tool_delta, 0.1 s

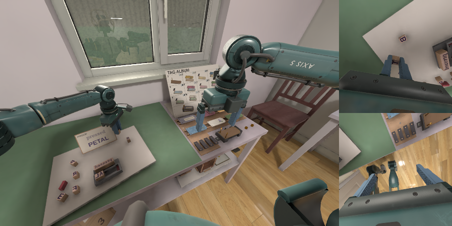R 151 246 275, 0 100 0, 97 0 23, 110. L -267 418 420, -1 100 1, -14 1 -99, 19. Base. Camera 498, 0 59 81, 100 0 0

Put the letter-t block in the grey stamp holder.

R500500500 L514552493499500474481
